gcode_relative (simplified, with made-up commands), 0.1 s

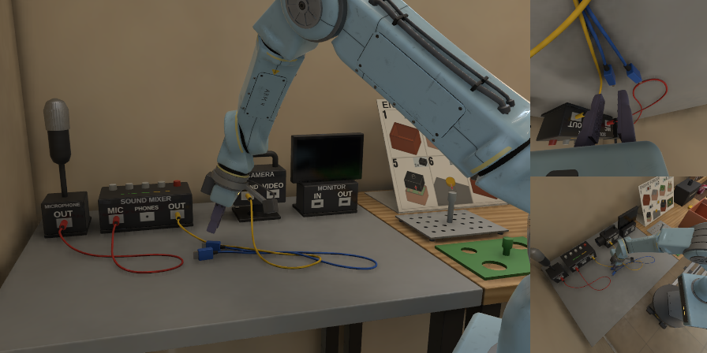R 649 -63 59, 30 17 -94, -47 88 0, 21. Camera 63 598 372, 56 -79 -24, -82 -58 0

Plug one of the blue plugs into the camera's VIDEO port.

G91 G1 X7.1 Y3.0 Z-6.4
